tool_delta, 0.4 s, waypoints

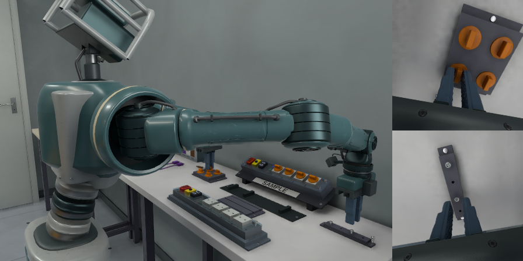R 411 383 755, 0 100 0, 82 0 58, 17. L 54 402 1289, 1 100 0, -78 1 -62, 13. Base. Camera 1288, 0 18 98, 100 1 0

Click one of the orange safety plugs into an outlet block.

R500500500 L500500500500500500487
